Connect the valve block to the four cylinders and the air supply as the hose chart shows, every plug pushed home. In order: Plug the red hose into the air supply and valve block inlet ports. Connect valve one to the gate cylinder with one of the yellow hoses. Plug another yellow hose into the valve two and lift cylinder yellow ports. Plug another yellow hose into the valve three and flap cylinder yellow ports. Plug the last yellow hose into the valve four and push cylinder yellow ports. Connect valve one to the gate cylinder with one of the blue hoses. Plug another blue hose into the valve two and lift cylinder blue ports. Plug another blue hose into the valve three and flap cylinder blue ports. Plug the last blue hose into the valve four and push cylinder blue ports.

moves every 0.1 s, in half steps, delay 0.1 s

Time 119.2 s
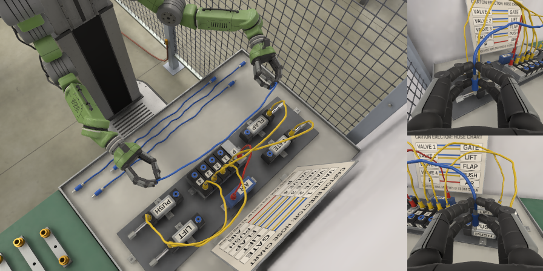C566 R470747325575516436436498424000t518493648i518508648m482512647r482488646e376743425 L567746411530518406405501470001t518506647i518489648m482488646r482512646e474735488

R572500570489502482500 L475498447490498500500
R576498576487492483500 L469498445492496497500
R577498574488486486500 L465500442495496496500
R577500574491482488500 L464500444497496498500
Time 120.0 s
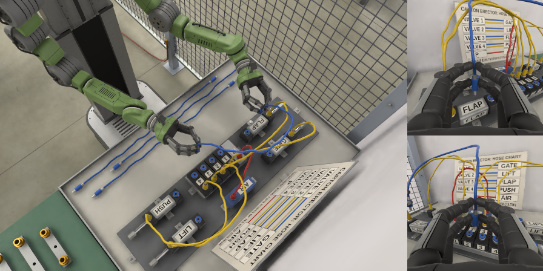C566 R504746355587492451451500413000t518493648i518508647m482512647r482488646e382745423 L555747386535509407407500464001t518506647i518489648m482488646r482512646e466739483

R570510566496488492500 L490508428492490497500e507504470
R548504543496502495500e535482493 L504506444494490495500
R521508515498514499500 L515508466495492496500
R507510500502520501500 L519508477495494496500
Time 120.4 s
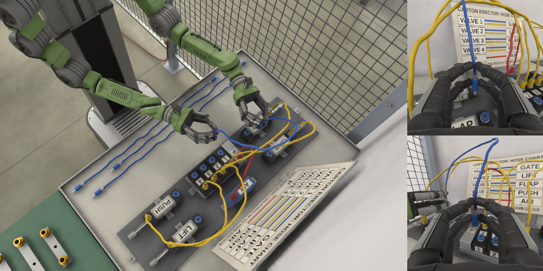C566 R514749364586487451451500413000t518493648i518508647m482512647r482488646e389743422 L556749374542504409409500458001t518506647i518489648m482488646r482512646e469739478

R509508492502524504500 L522510469494496498500
R517510480504530508500 L527512453494494498500
R525516473506534509500 L532516439495494496500
R531520471507532508500 L536522430495496496500
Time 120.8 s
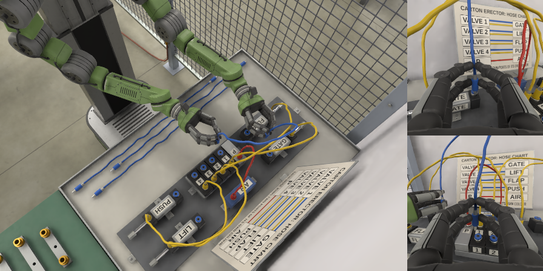C566 R517752360575492434434500425000t518493648i518508647m482512647r482488646e399735421 L562751364545499411411500455001t518506647i518489648m482488646r482512646e476739469

R525514476505524506500 L529516444495498496500
R511506488 L512504474
hold
L492494504
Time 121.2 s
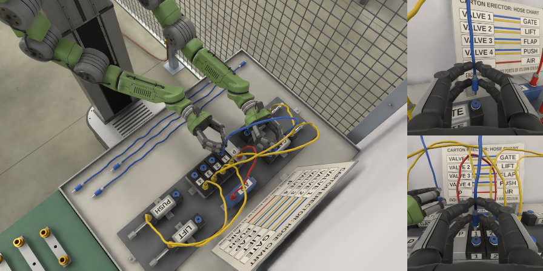C566 R521754356567496426426500433000t518493648i518508647m482512647r482488646e407732420 L567754356546497411411500454001t518506647i518489648m482488646r482512646e482737463

hold
hold
hold
hold
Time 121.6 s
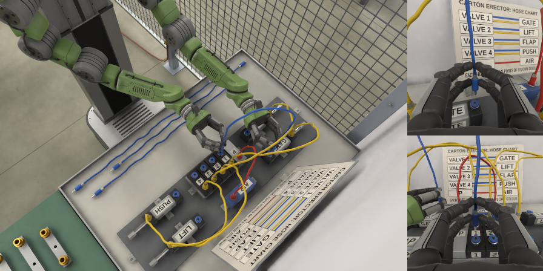C566 R521754357567496426426500433000t518493647i518508648m482512647r482488646e407732420 L566754357546497411411500454001t518506647i518489648m482488646r482512646e482737463

R500498497 L500498500
hold
R497498500 L497496500
hold
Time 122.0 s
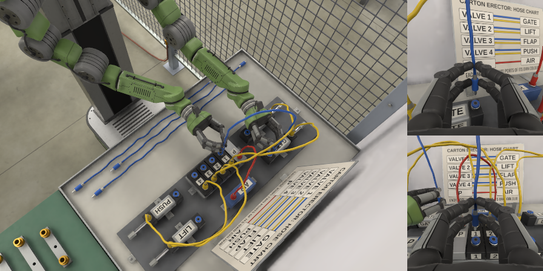C566 R521754356567496426426500433000t518493648i518509648m482512647r482488646e407732420 L567754356546497411411500454001t518506647i518489648m482488646r482512646e482737463

hold
hold
hold
hold
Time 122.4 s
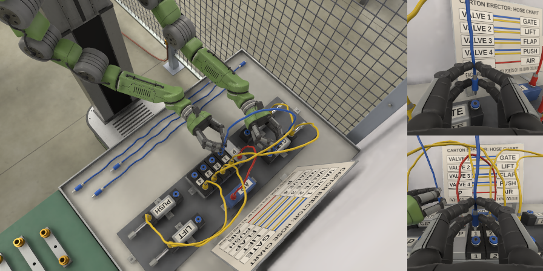C566 R521754356567496426426500433000t518493647i518509648m482512647r482488646e407732420 L567754356546497411411500454001t518506647i518489648m482488646r482512646e482737462

R493510502 L495510504
R490524503502500501500 L494524505499498502500
R493526502 L495526504
R496518502 L496518502
